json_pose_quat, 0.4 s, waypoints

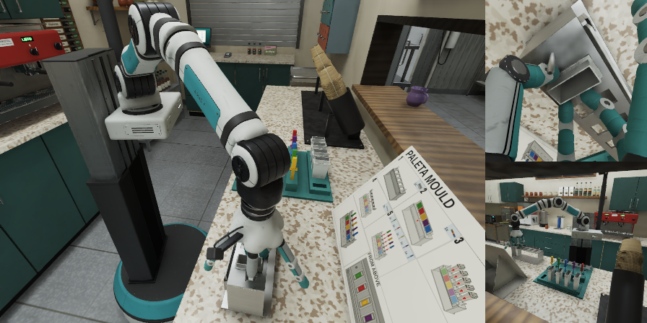R 440 -568 120, -1 2 -100, 22 98 2, 34, tips 0 -26 146, 92 -30 144, 14 20 147, -14 20 147, -99 -32 141. Base. Camera 403 -874 561, 3 84 -54, 100 -4 0
{"arm": {"position": [0.440, -0.568, 0.120], "rotation": [0.004, -0.110, -0.994, -0.012], "gripper": 0.034, "thumb": [0.000, -0.026, 0.146], "index": [0.092, -0.030, 0.144], "middle": [0.014, 0.020, 0.147], "ring": [-0.014, 0.020, 0.147], "little": [-0.099, -0.032, 0.141]}, "base": [0.000, 0.000, 0.000]}

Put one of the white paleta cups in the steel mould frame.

{"arm": {"position": [0.445, -0.561, 0.149], "gripper": 0.039, "thumb": [0.000, -0.030, 0.148], "index": [0.104, -0.034, 0.136], "middle": [0.015, 0.022, 0.147], "ring": [-0.015, 0.020, 0.147], "little": [-0.107, -0.035, 0.134]}}
